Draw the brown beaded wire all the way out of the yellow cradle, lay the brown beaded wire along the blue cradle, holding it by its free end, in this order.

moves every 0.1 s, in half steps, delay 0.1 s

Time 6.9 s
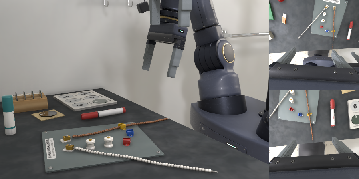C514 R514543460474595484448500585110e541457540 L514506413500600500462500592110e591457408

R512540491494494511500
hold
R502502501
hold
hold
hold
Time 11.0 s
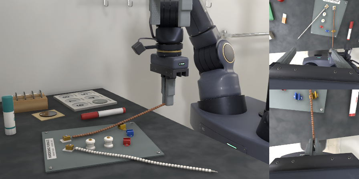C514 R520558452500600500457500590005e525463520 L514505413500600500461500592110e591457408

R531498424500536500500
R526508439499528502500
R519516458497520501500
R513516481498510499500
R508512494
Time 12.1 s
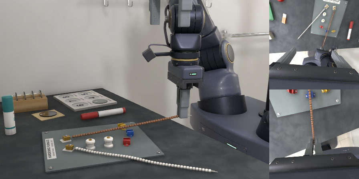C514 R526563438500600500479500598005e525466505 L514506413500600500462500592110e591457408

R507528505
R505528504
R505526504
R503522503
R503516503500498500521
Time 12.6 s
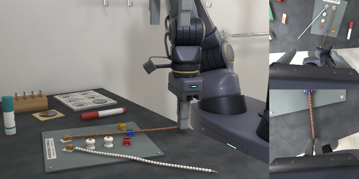C514 R527570438500600500479500598005e524467502 L514506413500600500462500592110e591457408

R503508503
R503504503
hold
hold
hold
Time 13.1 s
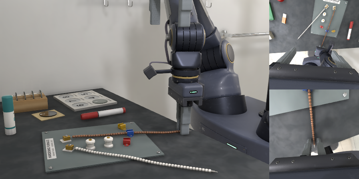C514 R527572438500600500478500598026e524468502 L514505413500600500462500592110e591457408

hold
hold
R502476501
R502452501499500502540
R501428503497500508540
R503412503497500516540
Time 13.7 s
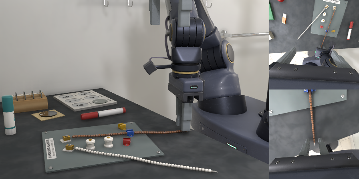C514 R527566438499600500478500598026e526465506 L514506413500600500462500592110e591457408

R508404503495500520540e539470541
R509410503496500522540
R508428503498500518540
R509450503498500512540
R506476502498500506540
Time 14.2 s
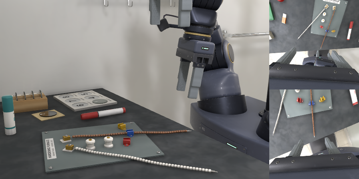C514 R529545438483599496478500598068e535459514 L514506413500600500462500592110e591457408

R501492503499500504534
hold
hold
hold
hold
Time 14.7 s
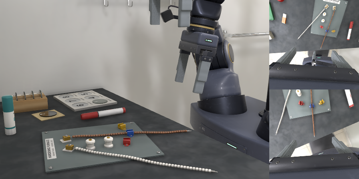C514 R529543439481598495478500598110e536459515 L514506413500600500462500592110e591457408

hold
hold
hold
hold
R502498501
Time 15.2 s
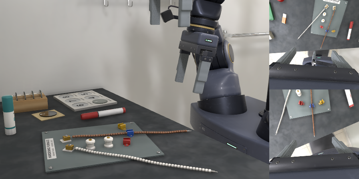C514 R529543439481598496478500598110e536459515 L514506413500600500462500592110e591457408

hold
hold
hold
hold
hold
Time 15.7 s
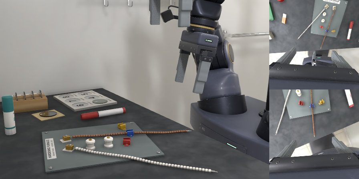C514 R529543439481598496478500598110e536459515 L514506413500600500462500592110e591457408

done
